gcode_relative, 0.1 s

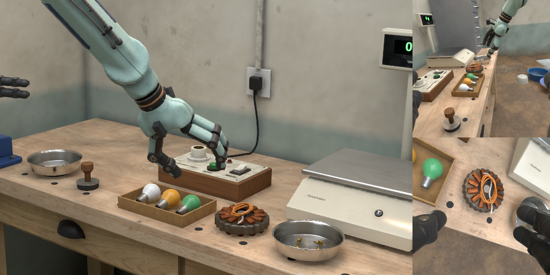R 588 -426 172, 54 -20 -82, 25 -89 38, 87, tips 0 -56 177, 15 54 178, -15 54 178. L 515 139 248, 19 -98 -7, -98 -19 -3, 152, tips 0 92 177, 15 -91 178, -15 -91 178. Camera -505 -1261 624, 77 57 -28, 60 -80 1

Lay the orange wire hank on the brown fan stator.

M2
